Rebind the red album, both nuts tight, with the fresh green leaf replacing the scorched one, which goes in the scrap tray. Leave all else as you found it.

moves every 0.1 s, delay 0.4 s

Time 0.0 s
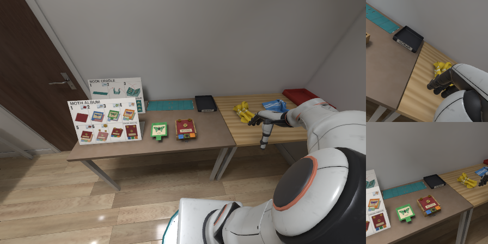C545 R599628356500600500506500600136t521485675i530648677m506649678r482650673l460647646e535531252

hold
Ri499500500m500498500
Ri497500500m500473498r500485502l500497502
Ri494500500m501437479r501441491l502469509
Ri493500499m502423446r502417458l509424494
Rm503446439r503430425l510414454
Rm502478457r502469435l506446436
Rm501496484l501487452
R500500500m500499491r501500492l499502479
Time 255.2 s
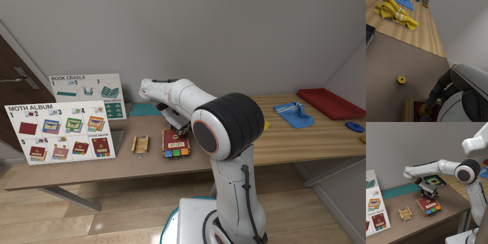C545 R496634365501600502584500446006t523547654i526586655m509561593r486558583l470558575e517542293

R503499501500538502500t501504499i500497499m500500501r500500501l500500501
R503499500500516502500t501500500i500501500m500499501
R503500499500489502500t501499500
R502500498500464501500t501499500i500502500
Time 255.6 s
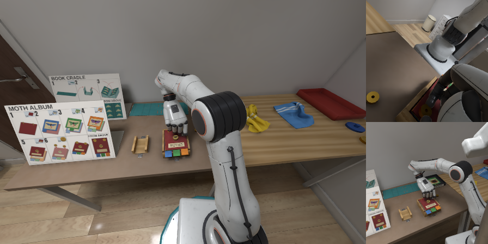C545 R495634366502600500518500402007t523546654i525586655m509563590r486559580l469559573e521547304

R502499497500450500500t501498500i500502500
R501499497500446500500
R501499498500446499500t500499499
R502499498501445498500i500501500
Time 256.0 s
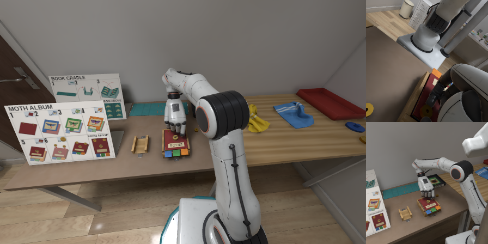C545 R495634366500600500529500404009t523544654i525588655m509562591r486558582l469559574e520547303

R502499498501445498500
R502498498501444499500t501501501i499502501m500499504r500499503l501498503
R502498499501445499500i499501501m500500515r500499512l501497511
R503498499501446499500t502504500i500498500m500500512r500499510l501497509
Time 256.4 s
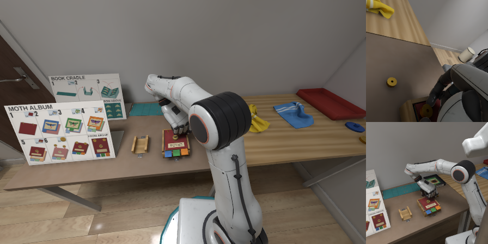C545 R496634365499600500590501456012t523543654i525589655m509562591r486558582l469559574e517541292

R503499499501460499500t501507498i501494498m500501503r500501502l501500502
R502499499501481500500t501510496i501491496m500500495r500500496l501501496
R501499500501508500500t501509496i502491496r500500496
R500499499501536500500i502491497m500500496r500501496l501501497
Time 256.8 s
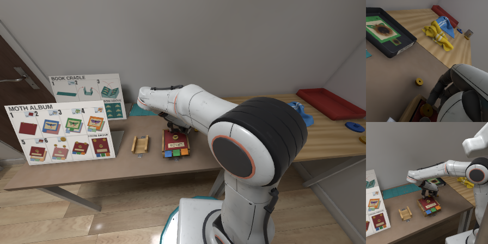C545 R497634365500600499593500537010t524544654i525591656m509561603r486557591l469556583e527533272

R498500500501551501500t501508497m500500496r500501496l501501497
R499500500500555501500t501509497m500500496r500501496l500501497
R499500500499555501500t501510497i501491497m500500496r500501496l500501497
R500500501498555501500m500500496r500501496l500501497
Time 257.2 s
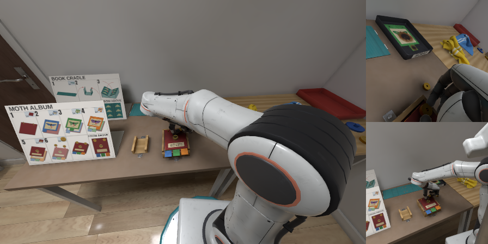C545 R497634365500600500596500530006t524547653i525588655m509561598r486558587l470557579e526533274

R500501501498556501500
R501501501499556501500m500502498r499502498l500501498
R501500500499555501500
R501500500500553502500
